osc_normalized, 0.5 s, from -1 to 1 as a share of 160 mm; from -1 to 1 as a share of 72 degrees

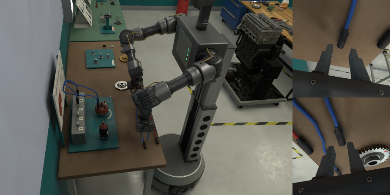R 382 -189 51, -1 -41 -91, 100 -2 0, 24. L 396 294 52, 1 40 -91, -100 2 0, 31. Base. Camera 693 1225 1251, -21 -72 -66, -97 21 8

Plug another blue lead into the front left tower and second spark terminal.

[-0.003, 0.002, -0.183, 0.000, 0.000, 0.000, 0.44, -0.002, -0.007, -0.181, 0.000, 0.000, 0.000, 0.44, 0.000, 0.000, 0.000]
